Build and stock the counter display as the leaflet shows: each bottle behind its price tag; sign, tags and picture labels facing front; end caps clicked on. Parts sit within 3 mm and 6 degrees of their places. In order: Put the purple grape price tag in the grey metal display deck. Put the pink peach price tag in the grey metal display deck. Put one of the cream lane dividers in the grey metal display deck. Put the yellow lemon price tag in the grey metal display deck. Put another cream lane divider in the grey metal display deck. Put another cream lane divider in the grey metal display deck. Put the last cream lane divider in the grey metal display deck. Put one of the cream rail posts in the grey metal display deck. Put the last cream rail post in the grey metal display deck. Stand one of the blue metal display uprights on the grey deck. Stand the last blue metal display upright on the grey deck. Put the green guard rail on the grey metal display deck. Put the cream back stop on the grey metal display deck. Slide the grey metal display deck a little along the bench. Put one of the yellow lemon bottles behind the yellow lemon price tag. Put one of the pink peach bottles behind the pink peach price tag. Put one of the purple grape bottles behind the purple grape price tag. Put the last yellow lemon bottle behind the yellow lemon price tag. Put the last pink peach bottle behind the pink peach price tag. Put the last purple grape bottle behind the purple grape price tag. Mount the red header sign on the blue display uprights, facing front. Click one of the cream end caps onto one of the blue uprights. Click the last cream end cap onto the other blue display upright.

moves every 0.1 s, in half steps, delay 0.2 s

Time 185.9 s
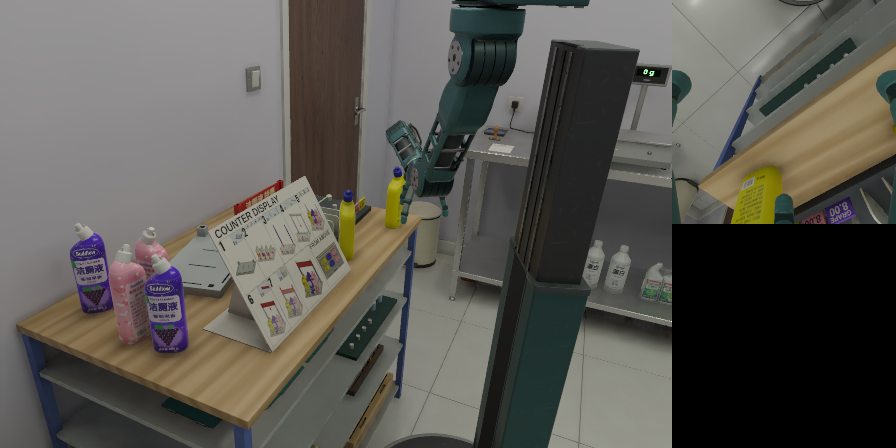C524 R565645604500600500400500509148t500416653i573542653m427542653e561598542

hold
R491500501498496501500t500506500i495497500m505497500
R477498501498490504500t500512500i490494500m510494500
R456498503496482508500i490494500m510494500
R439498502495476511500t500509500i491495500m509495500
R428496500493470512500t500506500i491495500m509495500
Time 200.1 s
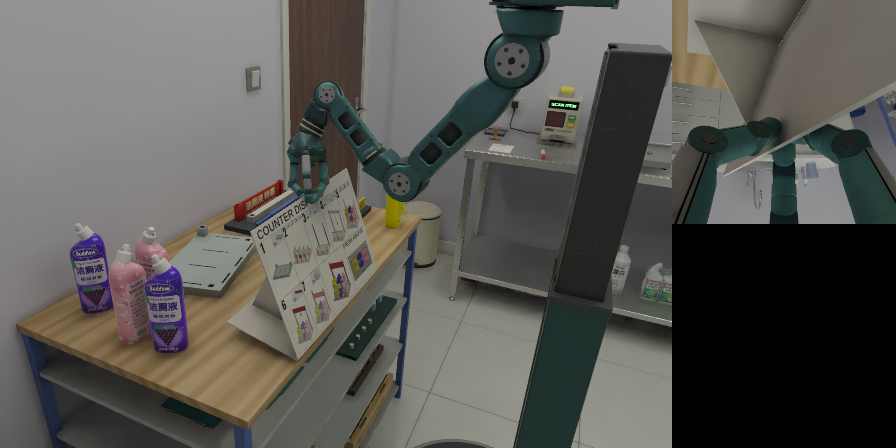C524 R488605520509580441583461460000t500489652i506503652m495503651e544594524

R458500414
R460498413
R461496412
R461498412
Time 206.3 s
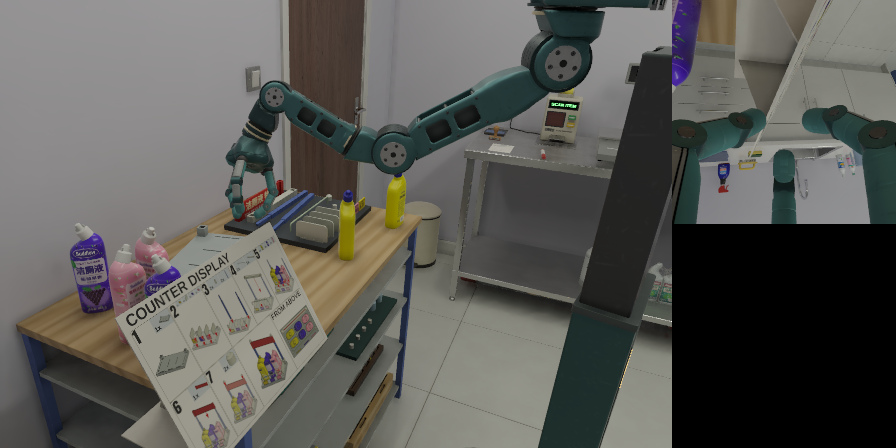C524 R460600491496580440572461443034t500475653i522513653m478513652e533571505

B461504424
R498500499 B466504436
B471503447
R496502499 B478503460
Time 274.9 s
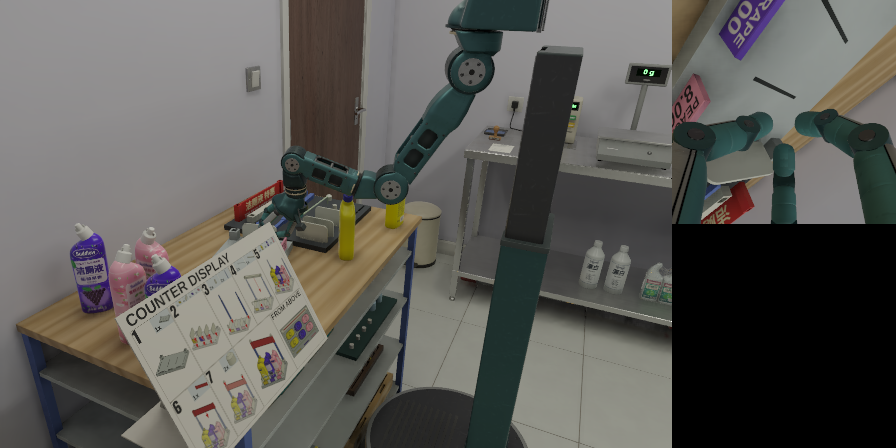C524 R452655577437578505422437494021t500481652i516509653m484509653e540612566

R518494522487538509500
R519494519487538509500
R522494520488538507500
R522492520487536505500
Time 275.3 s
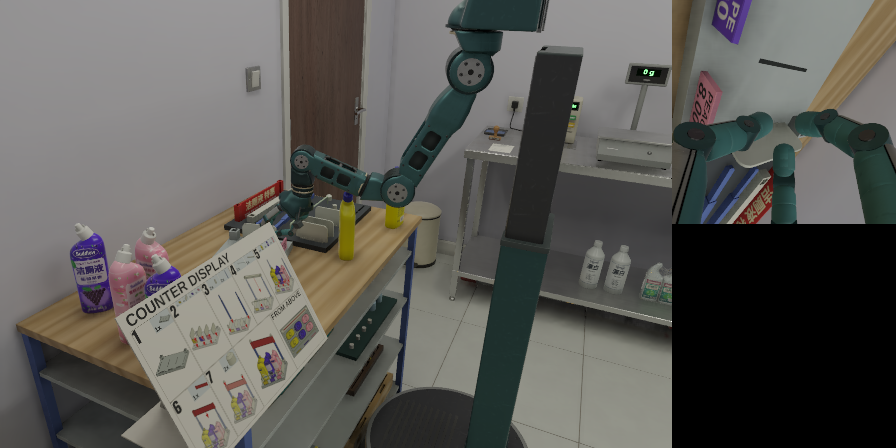C524 R456653582435574515429433520021t500481652i516509653m484509653e545614567

R522492520485536506500
R522492520485538506500
R525492521485538506500
R525490521484536504500
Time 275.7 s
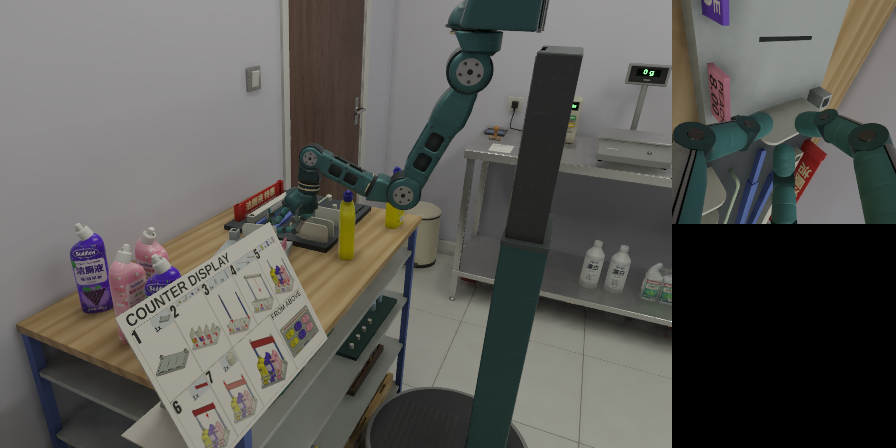C524 R461652586437573527442433547021t500481652i516509653m484509653e549616568

R525492521483536502500
R525492521480536501500
R525494521480536501500
R524492524480534501500
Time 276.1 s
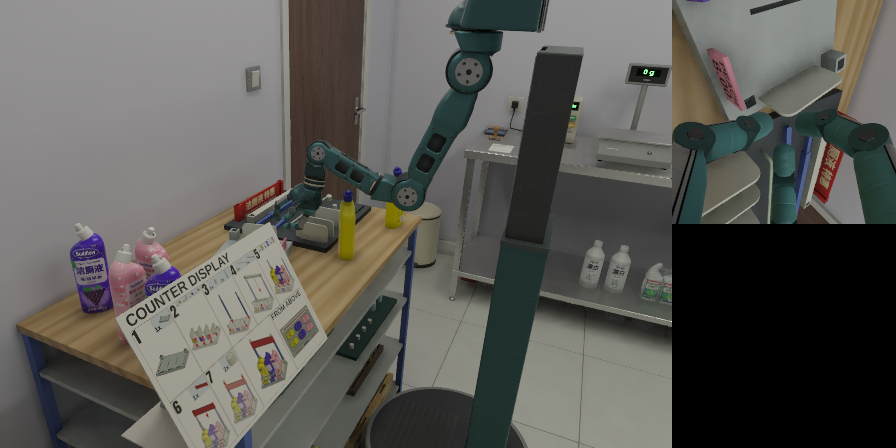C524 R467650591444575534460439568021t500481652i516509653m484509653e552617569

R523494522480534501500
R523494522479534500500
R524496524478534501500
R522496524478534501500
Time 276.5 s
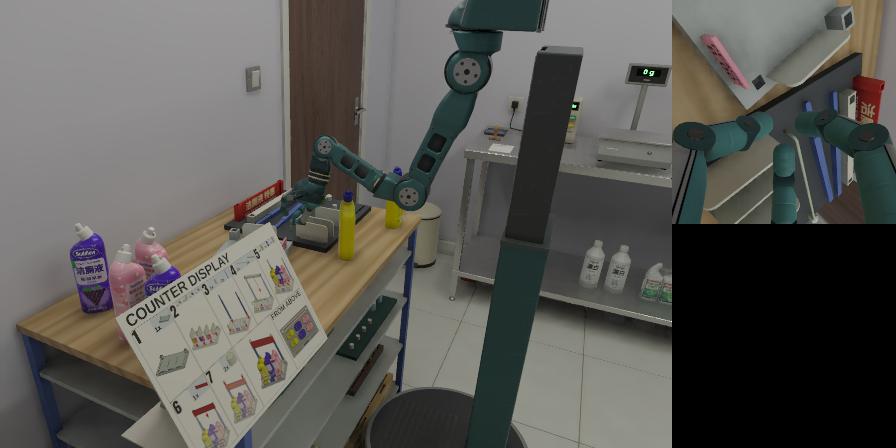C524 R472649595452580536479450584021t500481652i516509653m484509653e554618570

R520498525477534499500
R518500525476532497500
R516502526474530498500
R516504526474530498500
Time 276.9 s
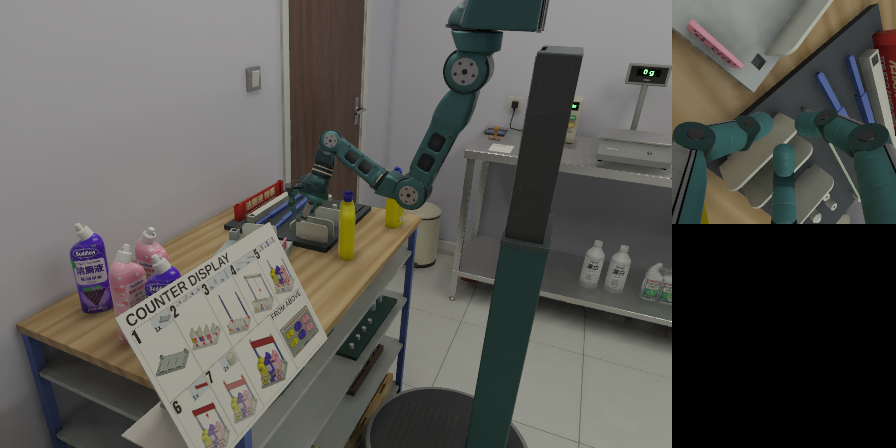C524 R476648600460586533501464593021t500481652i516509653m484509653e556618573

R515504528474530498500
R515506528474530498500
R514510526474530498500
R512514523474528498500
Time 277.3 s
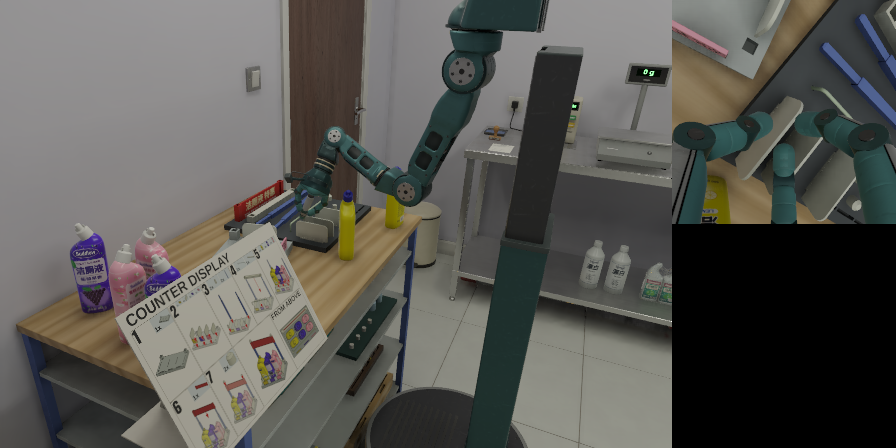C524 R480649605468592524521482596021t500481652i516509653m484509653e555617577

R509518520479522500500
R505524513487514500500
R504522507493508499500
hold
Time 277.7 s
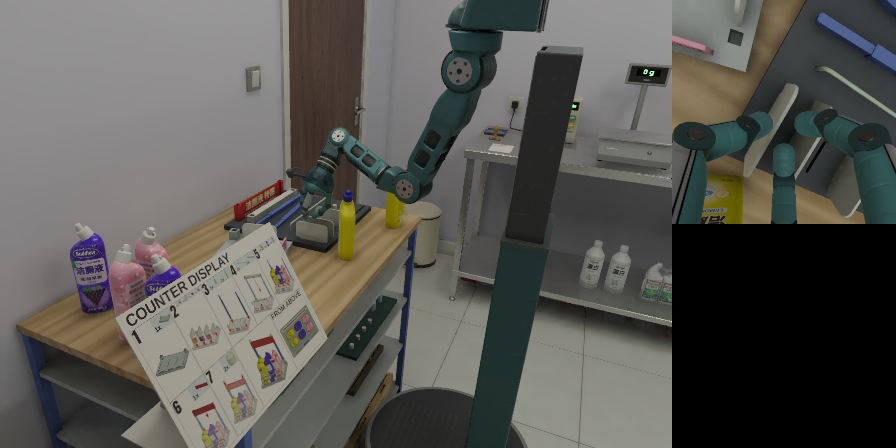C524 R482652609472595515537497593021t500481652i516509653m484509653e556617580

hold
R500500500
hold
R500510500
R500526500
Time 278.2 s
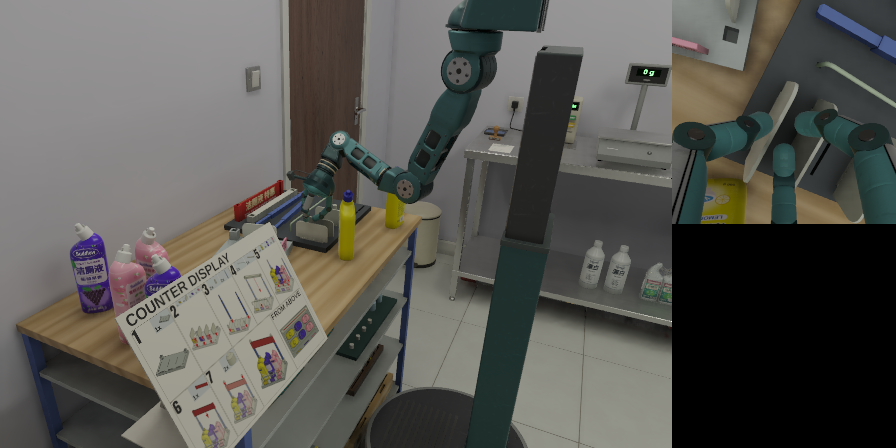C524 R483655610473595513540499591021t500481652i516509653m484509653e557617580

R500536500
R500534500
R502524499
R502512499
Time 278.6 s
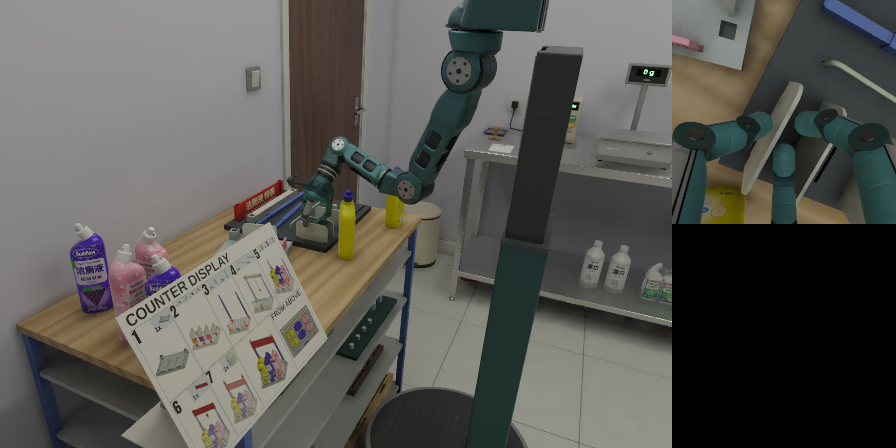C524 R483660610473595513540499592021t500481652i516509653m484509653e557617580

hold
hold
Rt500505500i495497500m504497500
hold
Rt500505500i495497500m505497500
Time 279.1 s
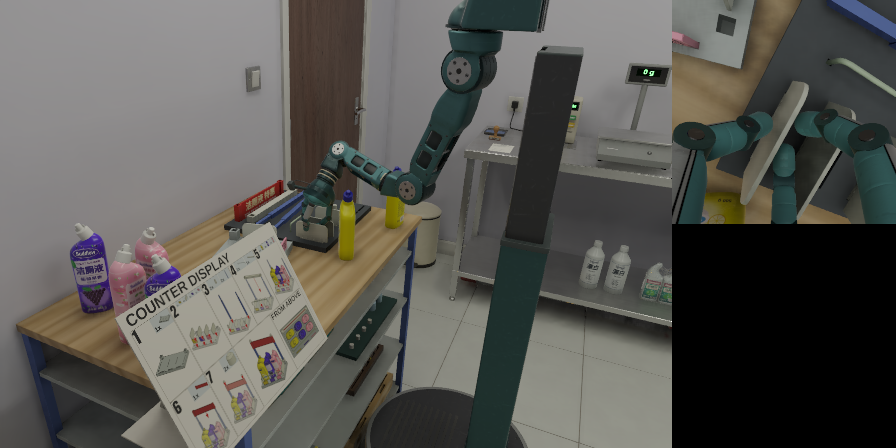C524 R483662610473595513540499592021t500481652i516509653m484509653e558617579

Rt500505500i494497500m505497500
Rt500505500i495497500m505497500
Rt500505500i494497499m505497500
Rt500501499m502499499
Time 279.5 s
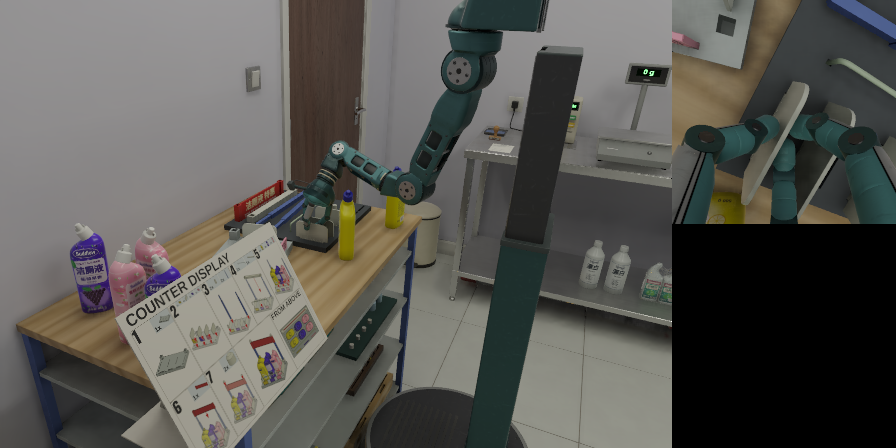C524 R483662610473595513540499592008t500487653i511506653m489506653e558617579

R498500501t500509495i488493492m511494493
Rt500517490i479488485m520489485
Rt500523486i475485479m525486480
Ri476486481m522487482
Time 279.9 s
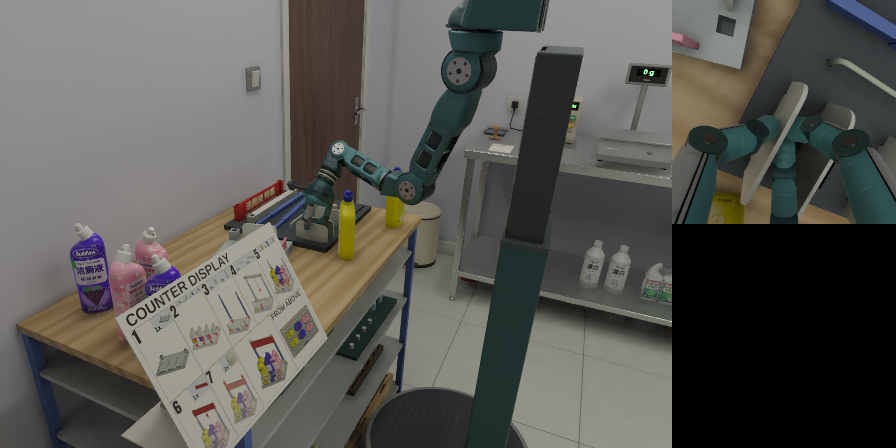C524 R483662610473595513540499592002t500488653i507504652m493504652e558617579

Ri477486482m521487484
Rt500521487
Ri478486482m521487484
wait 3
R502498499i478486482m520487484
Ri478486482m520487484
Ri478486482m520487484
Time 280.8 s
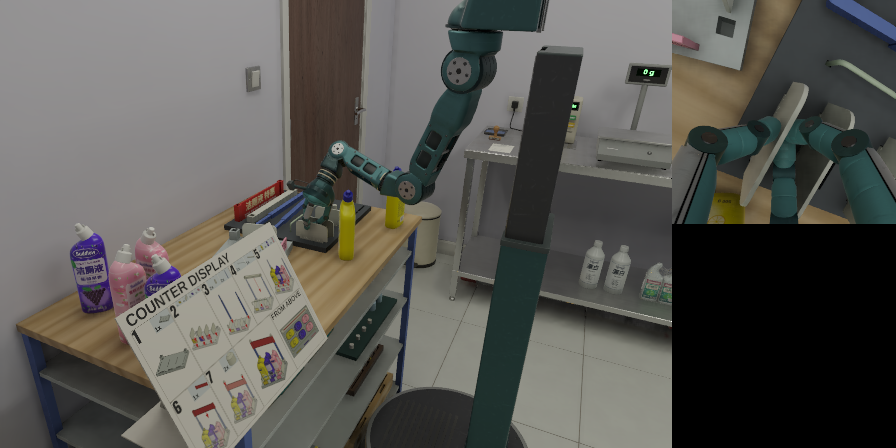C524 R483662610473595513540499592000t500489652i506503651m494503651e558617580

R500488500i478485482m520487484
R500468500t500522487i478485482m520486484
R495450491500498500500i478485483m520486485
R489444474502496499500i478485483m520486485
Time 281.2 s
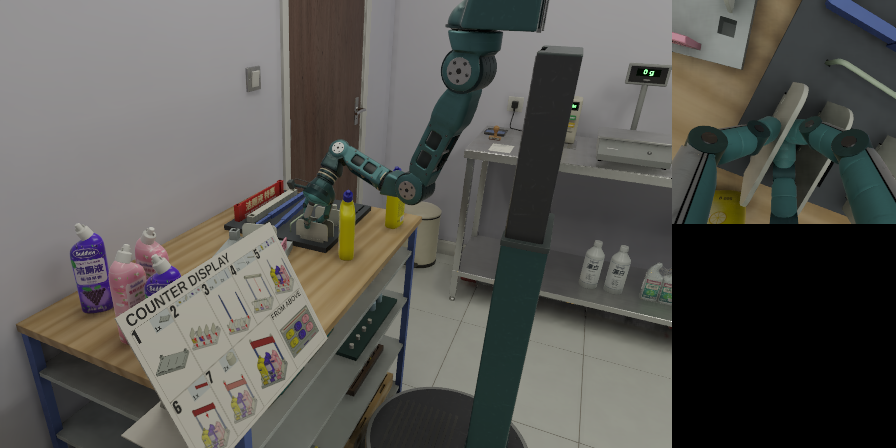C524 R483660610473595513540499592000t500489652i506503651m494503651e558617579

R478446450504494498500i479485483m519486485
R467452425504494498500i479485482m519486485
R455460408502492499500i479485482m519486485
R448470403502490499500i479485482m519486485
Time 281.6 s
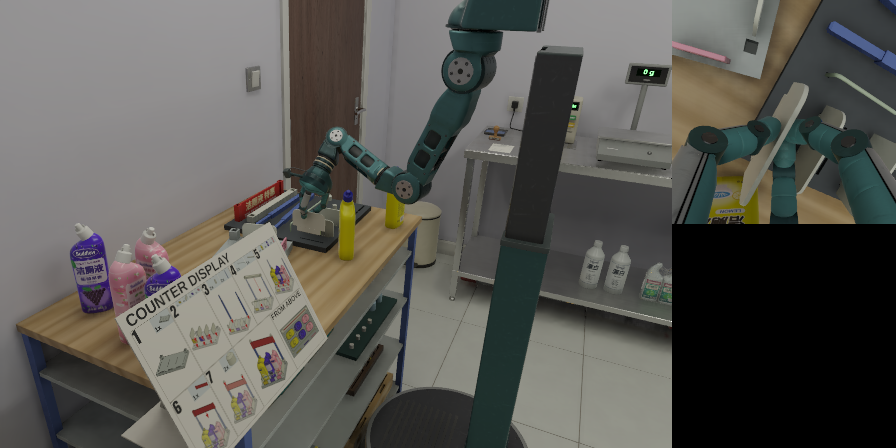C524 R480649603473595514538498593000t500489652i506503652m494503651e555617579

R442480404499488498500i479484482m519486484
R437490407496488497500i479484482m519486484
R431494410495488496500i479484482m519485484
R430498411494488497500i479484482m519485485
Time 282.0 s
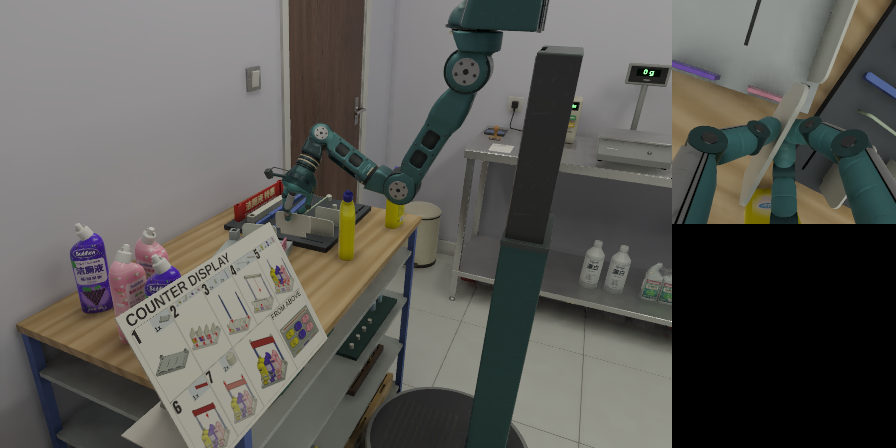C524 R469644584473596512531496595000t500489652i506503651m494503651e548615574

R430500411495490498500i479484482m519485485
R431502410496492500500i479484482m518485485
R431502410498492501500t500522486i479484482m518485485
R433504409498492501500i479484482m518485485
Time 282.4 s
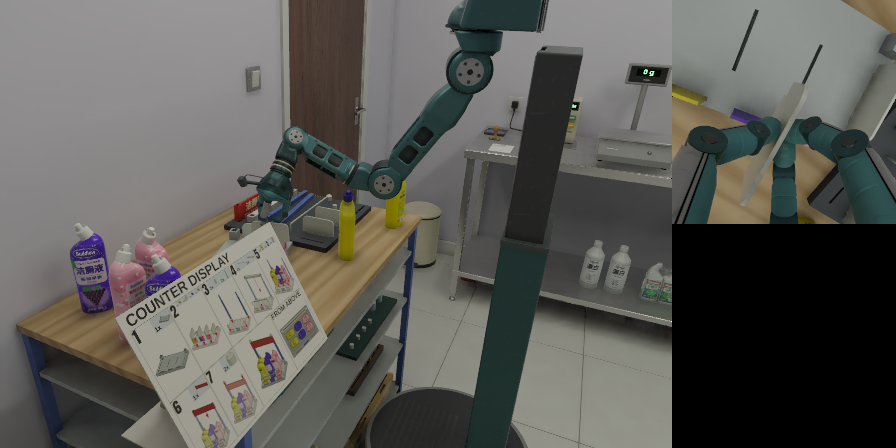C524 R454644565475597507524499597000t500489652i506503651m494503651e536610570

R435510408499494503500i480483482m518485485
R437518407498494505500i480483482m518485485
R444526412499496507500i480483482m518485485
R453532425499496507500i480483482m518485485
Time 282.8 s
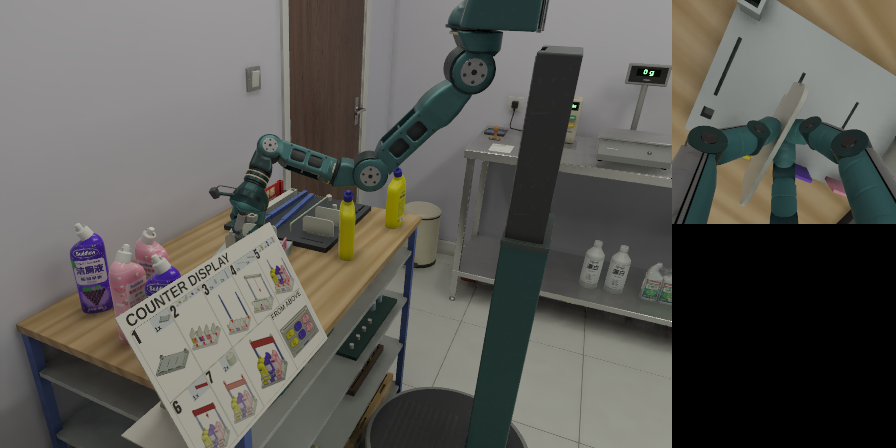C524 R440645546474596506519499598000t500489652i506503651m494503651e525602562

R467538447501498506500i480483482m518485485
R482540475i480483482m518485485
R494534494i480483482m517485485
R499518503499500503500t500523486i480483483m517485486
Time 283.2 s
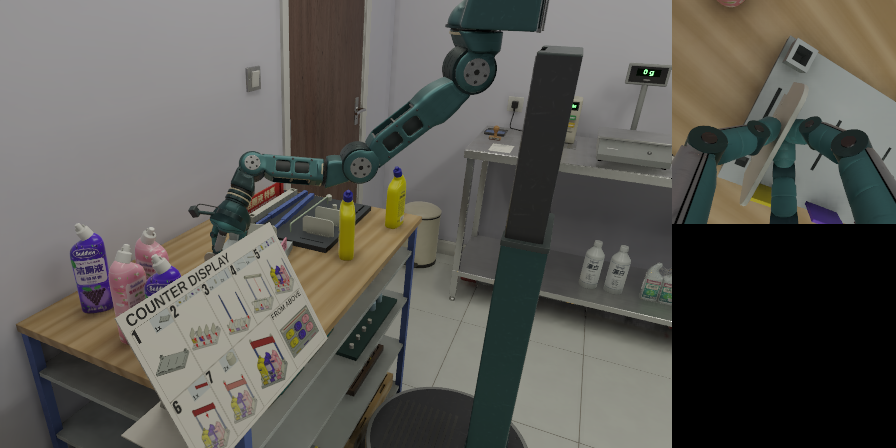C524 R432651533471596505517499599000t500489652i506503651m494503651e517594555

Ri480483483m517485486
Ri480483483m517485486
Ri480483483m517484486
R500502500498500496500i480483483m517484486
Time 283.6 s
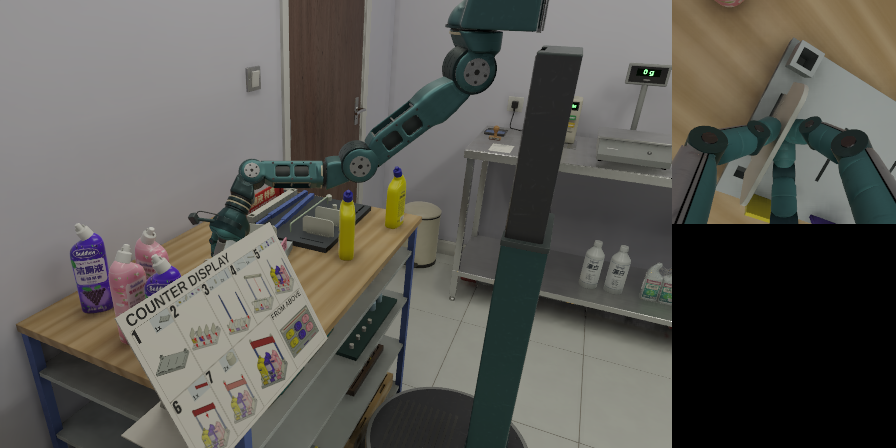C524 R431656532469595506517500599000t500489652i506503651m494504651e516593554

R496504502495500491500i480483483m517484486
R496504502494500489500i481483483m517484486
R496504502i481483483m517484486
R500504500i481483483m516484486
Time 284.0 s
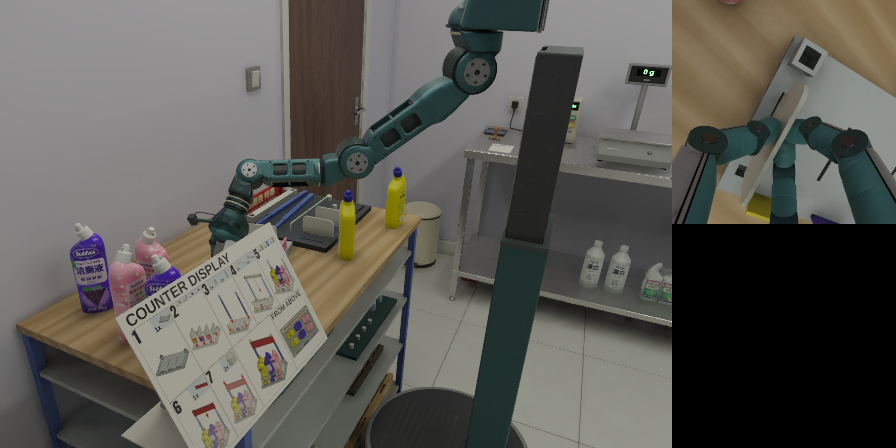C524 R430656532473596504517501599000t500489652i506503651m494504651e515591555

Ri481483483m516484486
R502502499i481483483m516484486
R501502502i481483483m516484486
R499504503i481483483m516484486
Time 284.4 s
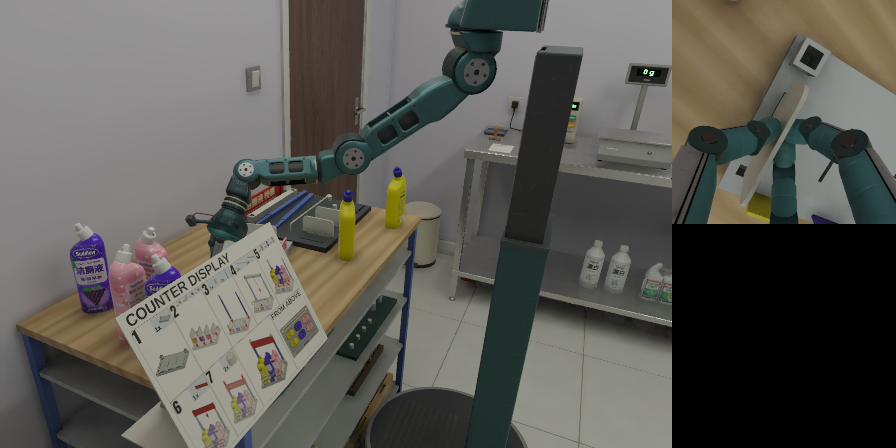C524 R430657532475597503517502599000t500489652i506503651m494504651e512588555

R496502502t500523485i481483483m516484486
R497502499i481483483m516484486
R500504500500500504500i481482483m516484487
R504508500501500506500i481482483m515484487
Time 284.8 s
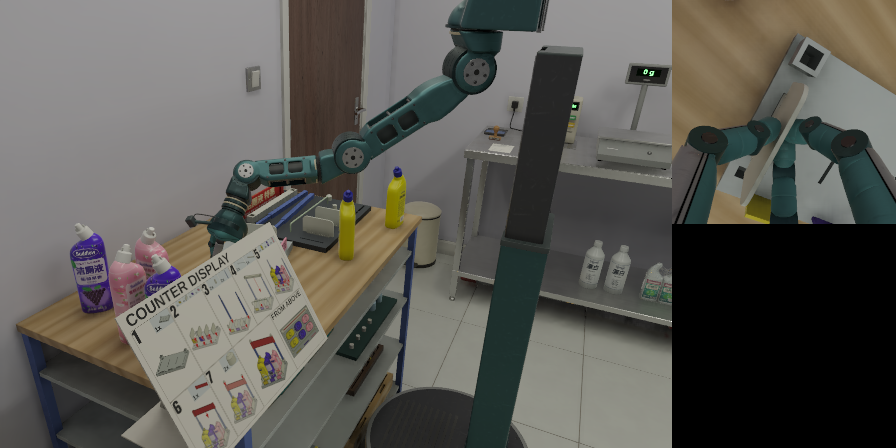C524 R430658532475597503517502599000t500489652i506503651m494504651e512587555

R506510499501500506500i481482483m515484487
R504510498i482482483m515484487
R502510499i482482483m515484487
R500510500i482482483m515484487
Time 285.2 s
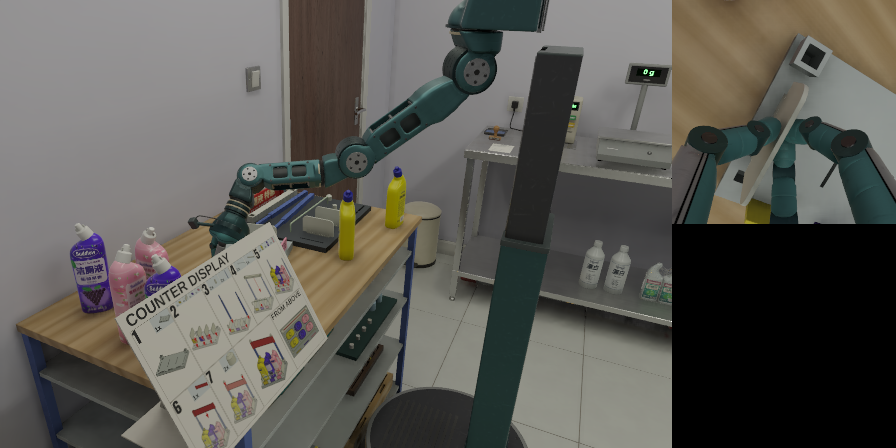C524 R431659532471596503517502599000t500489652i506503651m494504651e514590555

R500510500i482482483m515484487
R501506502501500502500i482482483m515484487
Ri482482483m515484487
R500502500i482482483m515484487
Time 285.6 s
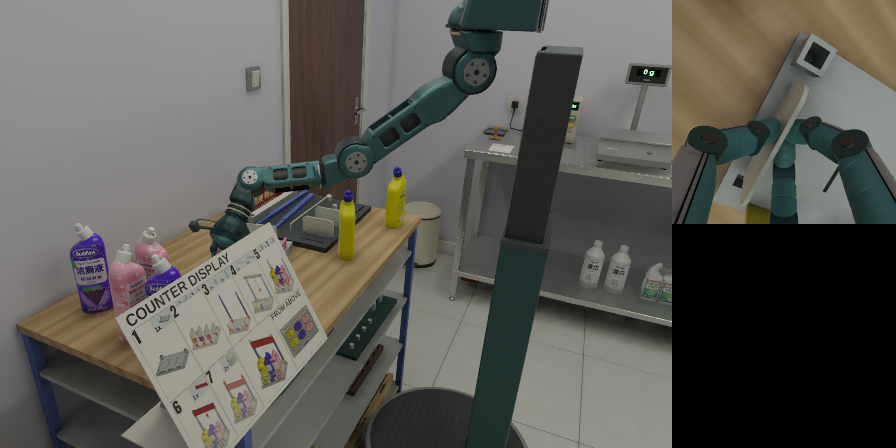C524 R431661532471596503517502599000t500489652i506503651m494504651e514590555

Ri482482484m514484488
Ri482482484m514484488
Ri482482484m514484488
Rt500512494i490491493m508492495
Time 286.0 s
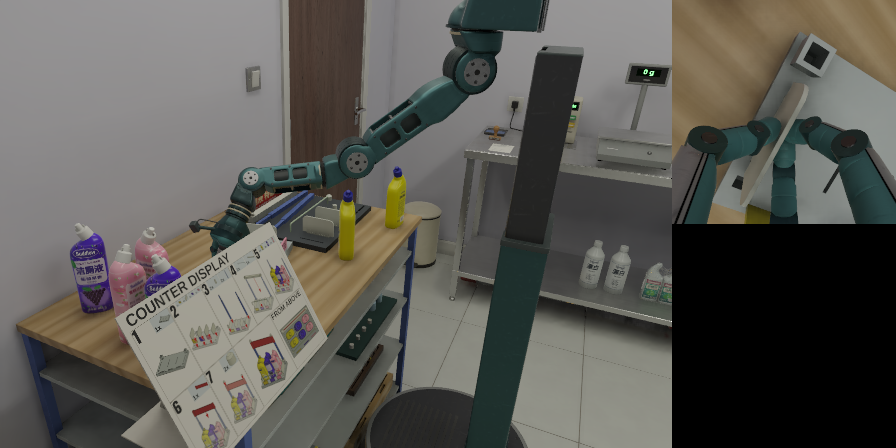C524 R431661532470595504517502599000t500489652i506503651m494504651e514591555

Rt500499500i499500500m501500500
Ri501500500m499500500
Rt500499500i501501500m499501500
Rt500499499i502501499m498501499
Rt500498499i502501499m498501499
Rt500494499i509505500m492505500
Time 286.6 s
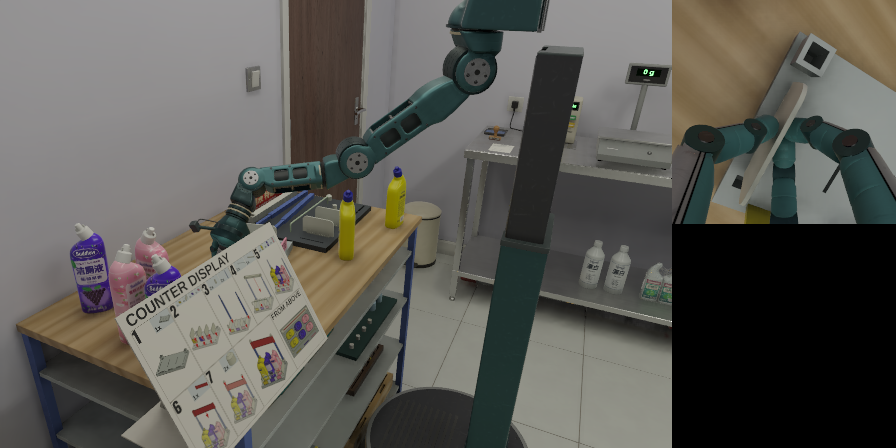C524 R431661532470595504517502599004t500486653i507504652m493504652e514591555

Rt500493500i509505501m491505501
R500498500t500496501i507504501m493504502
Rt500500501m497502501
hold
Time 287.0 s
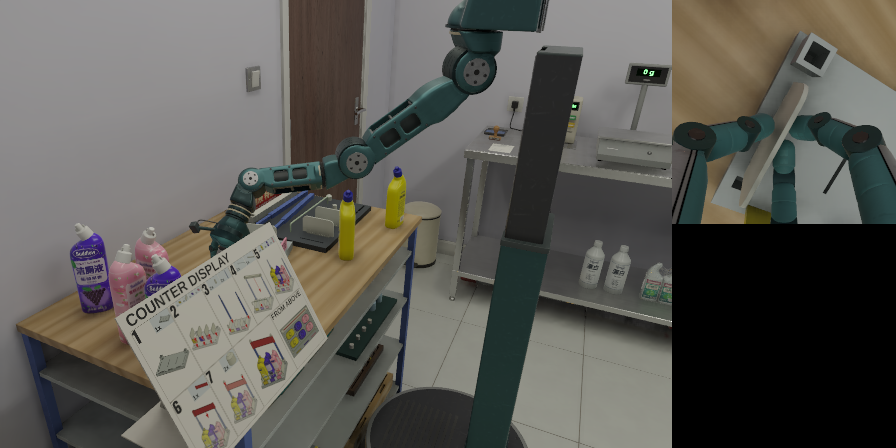C524 R431662532471595504517501599017t500481652i513508652m487508651e514591555

hold
hold
hold
R500488500
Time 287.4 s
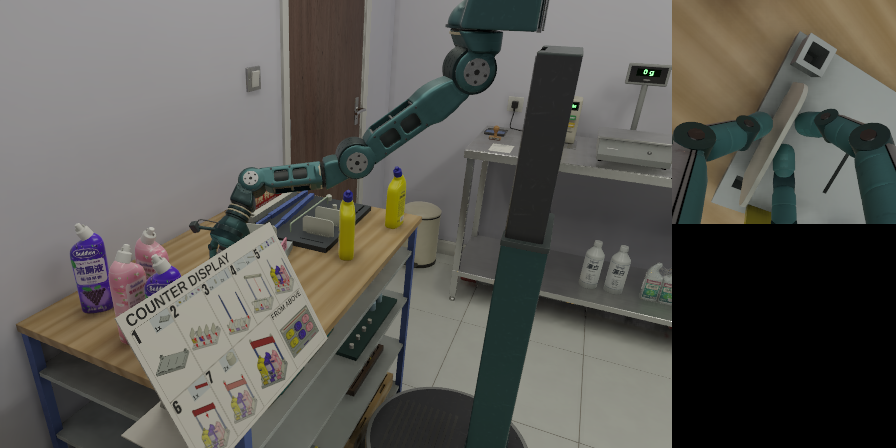C524 R431661532470595504517502599021t500481653i516510652m484509652e514591555

R500468500
R505454509499502498500
R509454525497504495500
R517464548493510488500
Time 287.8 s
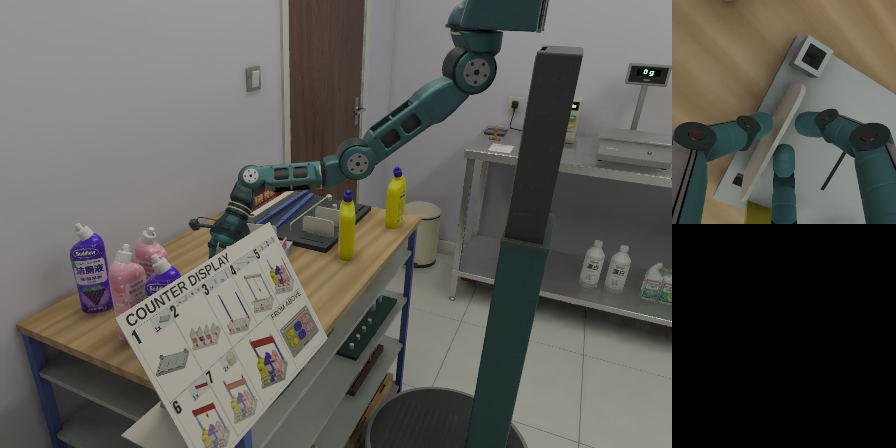C524 R431659532470595504517501599021t500481653i517510652m484509652e515592555

R525474573489516483500
R532482594487520480500
R536488606486522478500
R540490608488524477500
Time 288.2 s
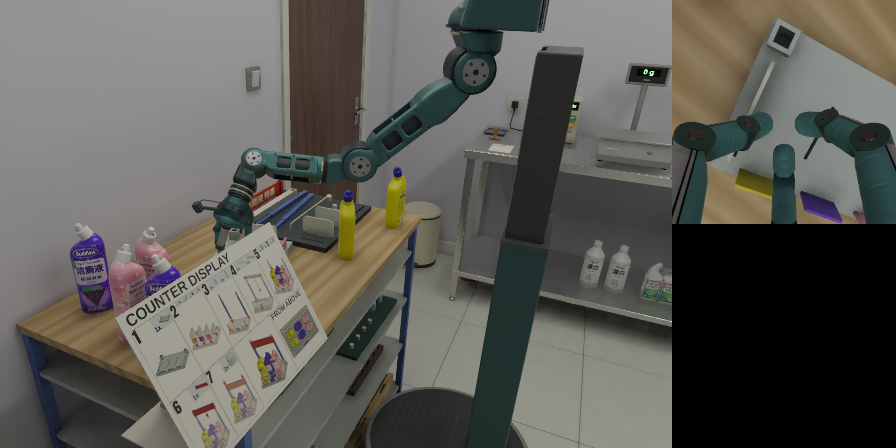C524 R433651538476597502522504598021t500481653i517510652m484509652e517595560

R540492608488524477500
R541494607489524479500
R541494607489526479500
R542496604490526481500
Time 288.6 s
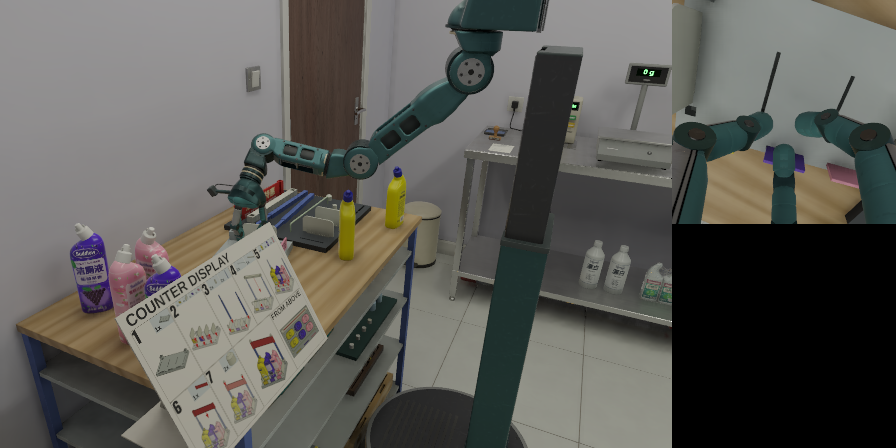C524 R443649562492599494540509591021t500481653i517510652m484509652e520596572

R545496605491526480500
R548496603493528483500
R552496601495530487500
R556500597499532489500
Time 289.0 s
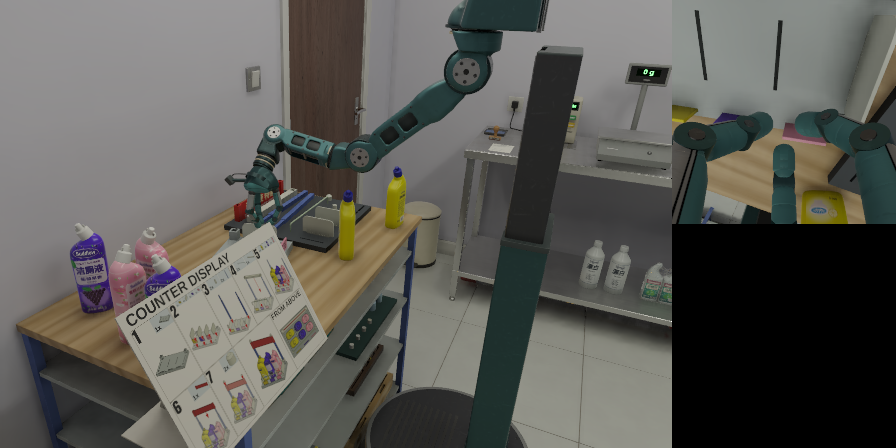C524 R452648584504599486557509581021t500481653i517510652m484509652e522595584

R562500594502534492500
R566502589504536495500
R569504586508538498500
R567504580512538501500
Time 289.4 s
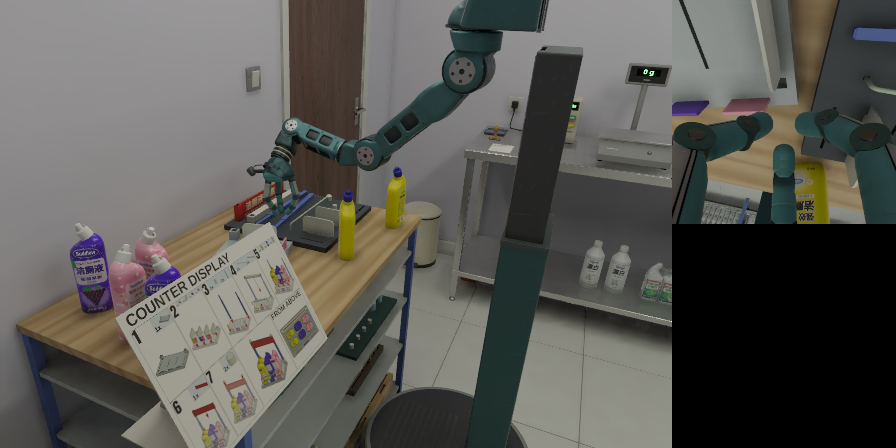C524 R464647604508598483575505566021t500481653i517510652m484509652e529598592

R565504574514536501500
R565506570514536501500
R565508570513536500500
R561510567513536500500
